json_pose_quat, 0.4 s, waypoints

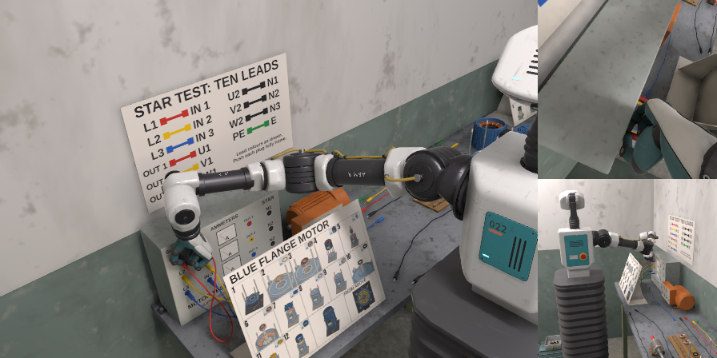R 372 -640 203, 51 -30 -81, -84 6 -55, 0, tips 17 37 105, 19 56 108, 6 45 63, -10 43 56, -22 42 51. Base. Camera 754 258 1004, -52 -68 -52, -76 65 -9
{"arm": {"position": [0.372, -0.640, 0.203], "rotation": [0.099, -0.618, 0.723, -0.294], "gripper": 0.000, "thumb": [0.017, 0.037, 0.105], "index": [0.019, 0.056, 0.108], "middle": [0.006, 0.045, 0.063], "ring": [-0.010, 0.043, 0.056], "little": [-0.022, 0.042, 0.051]}, "base": [0.000, 0.000, 0.000]}

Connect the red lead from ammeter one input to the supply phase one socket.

{"arm": {"position": [0.371, -0.652, 0.204], "rotation": [0.094, -0.622, 0.717, -0.299], "thumb": [0.020, 0.056, 0.094], "index": [0.023, 0.038, 0.095], "ring": [-0.011, 0.043, 0.056]}, "base": [0.000, 0.000, -0.001]}
